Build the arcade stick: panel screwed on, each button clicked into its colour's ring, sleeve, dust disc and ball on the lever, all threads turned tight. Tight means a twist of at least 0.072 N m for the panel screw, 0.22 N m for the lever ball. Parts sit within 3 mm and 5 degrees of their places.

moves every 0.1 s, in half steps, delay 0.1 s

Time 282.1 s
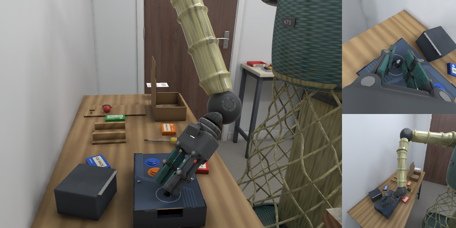C523 R502600384442567454438500579028e503464474

R498470502
R495450512496504496522e490460527
R482458543489520485500e464472563
R465478577482536474500e441498597
R454498594479544468500e434516615
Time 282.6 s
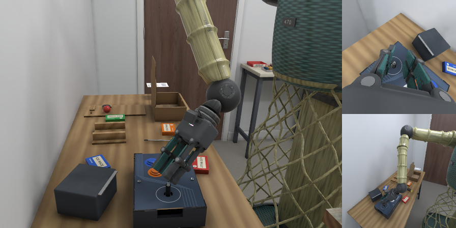C523 R499592390442569457447508584050e496459486

R454506596477546466500e437526621
R456508597477546466500e443528630
R458506597477548466500e451532632
R458506597477548466500e458530637
R456506597477546468500e468530636
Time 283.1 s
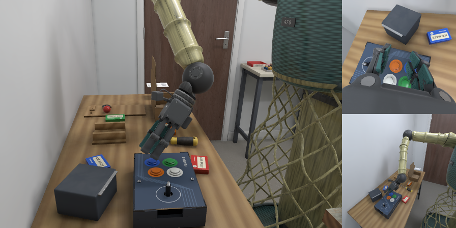C523 R487593416449579465494537593050e481466521

R458508597479546468500e476530636
R456506595479548468500e484526635
R456506595480550470500e493528624
R458508597482552472500e500526618
R456506597484552475500e506522613
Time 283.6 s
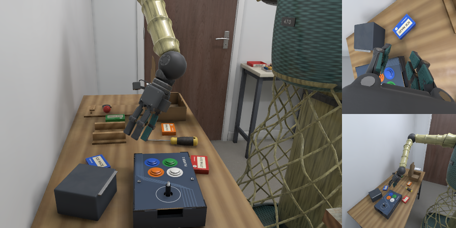C523 R475595442458586470546548574050e477473556

R456506597486554475500e511518607
R458508595488554475500e514514596
R456504595490556475500e518512596
R456506597490556475500e522514594
R458508595490554475500e525514588
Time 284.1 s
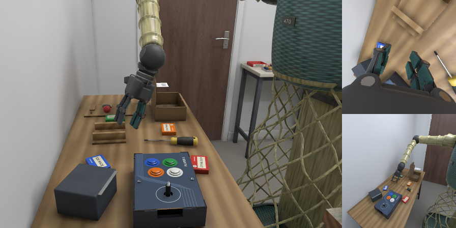C523 R462596468467592479586539534050e481478583

R458504595490554477500
R458506595490556479500
R458506595492558479500e528508571
R458506595496558480500e528510567
R456506597498558482500e527508559
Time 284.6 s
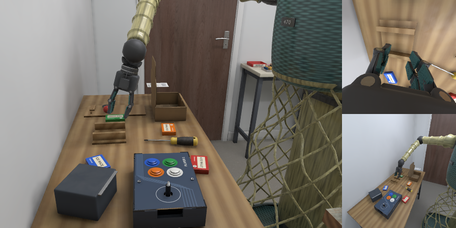C523 R450598494478596485596520481050e489480604

R456506597499558484500e526510550
R456504595501560486500
R458504595501560486500
R456502595501560486500e519504534
R458508597503560486500e519508532
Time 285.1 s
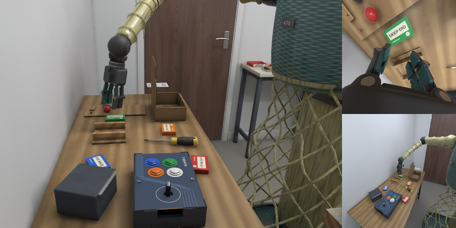C523 R438599520487599494573506432050e495482616

R458508595503558486500e516508525
R458508591501556486500e514508521
R465510583501546488500e512508519
R474516572501532492500e509508515
R481520557502520496500e509512511
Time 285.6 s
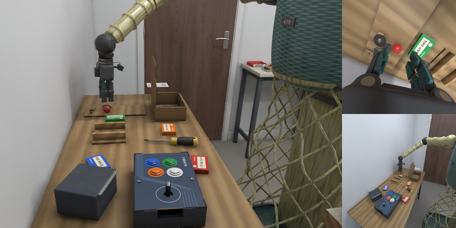C523 R427602544498600499533500406050e499484622

R486520547502514498500
R490524541
R495524538500502500500
R498514522
hold
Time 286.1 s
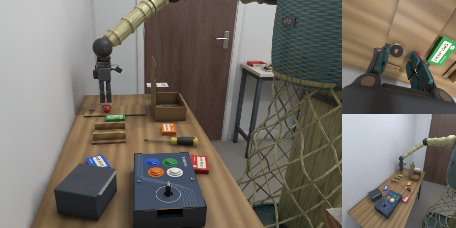C523 R424609557500600500525500403050e500487624

hold
hold
hold
hold
hold
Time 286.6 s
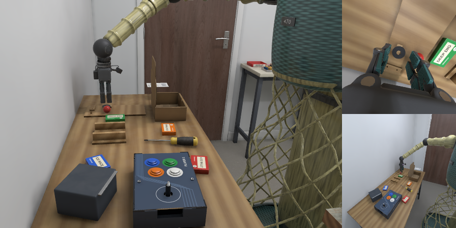C523 R424609557500600500525500403050e500487624

R502498496
hold
hold
hold
R498512502500500500497
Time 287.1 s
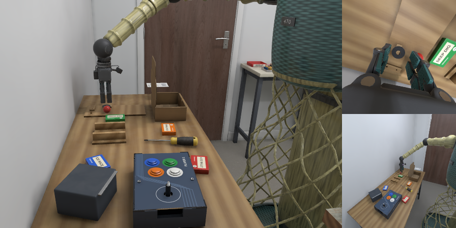C523 R424609556500600500525500403050e500487624

R496526502
R498532502
R500528500
R502522500
R502516500e496516496
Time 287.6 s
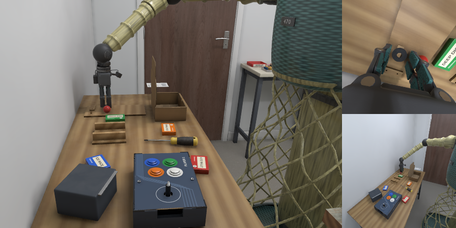C523 R423615557500600500525500403047e498490621

R500508498
hold
hold
R502500500500500500483
hold
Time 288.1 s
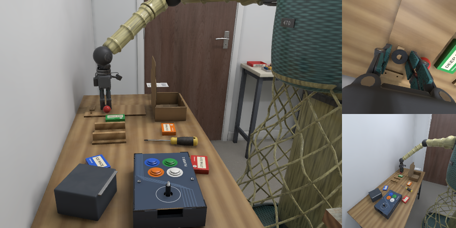C523 R423617557500600500525500403047e498491621

hold
hold
R502498498
hold
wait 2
R500476500
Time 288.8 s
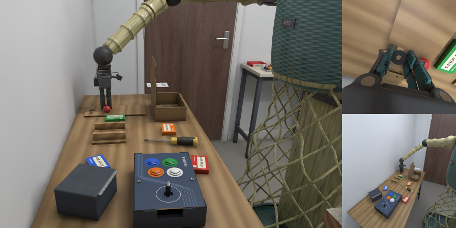C523 R423617557500600500525500403035e499491621

R500454496
R507444485500498500500
R517452465502494500500
R528468436502490500500
R538482413500486498500
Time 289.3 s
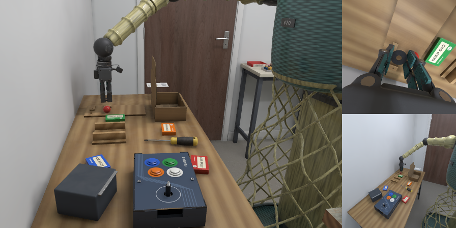C523 R427606549499600500529500404035e499484622

R545488401500486498500e478500470
R545488399500484500500e477504466
R545490401500484500500e475498460
R545490401500484500500e474496456
R545490399500484500500e474500454
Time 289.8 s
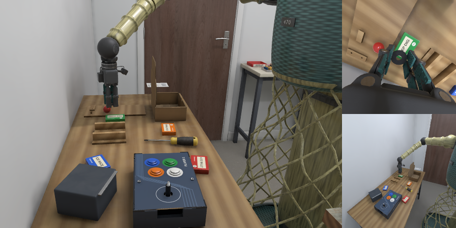C523 R439603523500600501542501409035e492484611

R545488399498484500500
R543488401498484500500
R545488401500486498500e471496437
R545488401500486498500e473500435
R545490401500484500500e474500432
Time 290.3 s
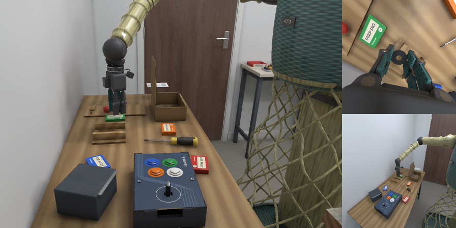C523 R451600497500600500555500416035e485482595

R543488401500484500500e476498430
R543488401498484500500e476498424
R545488401498484500500e480498424
R545488401500484500500e481498420
R545490401500484500500e483506416
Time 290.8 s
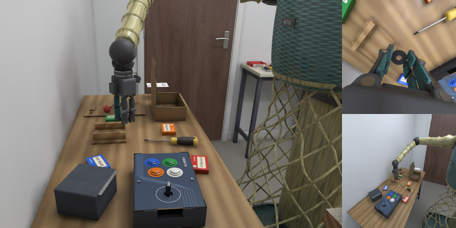C523 R463597470500600500567500426035e479482574

R543486399498486500500e487498417
R545492401500486500500e489502415
R542488403500484500500
R543486401500484500500e495500415
R547492402500484500500e497512413
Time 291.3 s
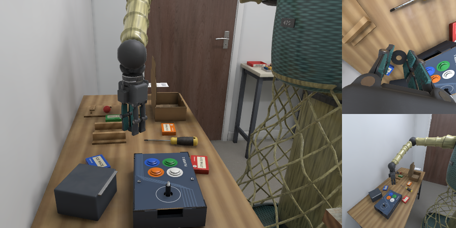C523 R475594444500600500577500436035e477482550

R545488401498484500500e501508416
R543488401498484500500e506500412
R545492401500484502500e508506408
R545488401500484502500e512506409
R545488401498486500500e516504411
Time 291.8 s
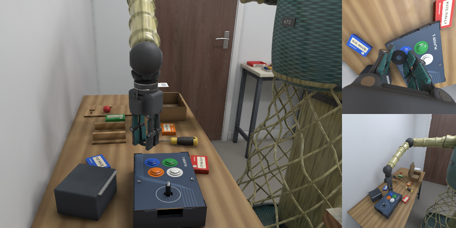C523 R487591417500600500586500448035e479484526

R544490403498486500500e518504411
R544488403500484500500
R542490403500484500500
R540494407498486500500
R537504421498488500500
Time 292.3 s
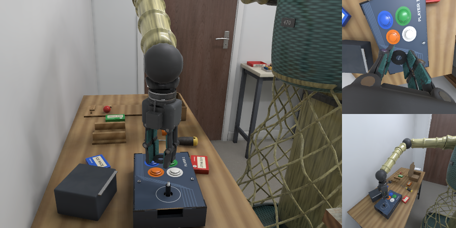C523 R499589391501600500592500461035e486484501

R525520448500492502500e520538458
R512532475500496502500e510548483
R503526492e505524492
hold
hold
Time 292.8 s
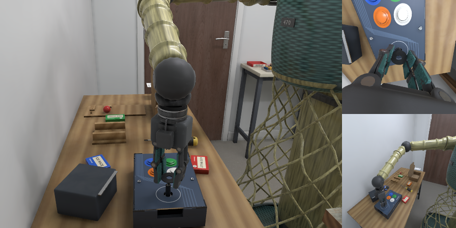C523 R502594383500600500593500464035e489490494

hold
hold
hold
hold
hold
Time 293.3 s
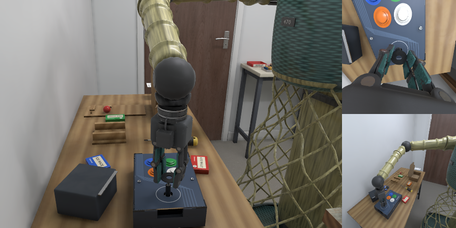C523 R502594384500600500593500464035e489490494

R500500502
hold
hold
hold
R500508500
R500516500
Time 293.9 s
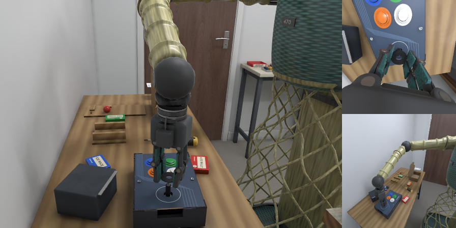C523 R502594384500600500593500464035e489490494

R500520500
R500520500
R502518500
R502514500e500516504
R500510500e500514504
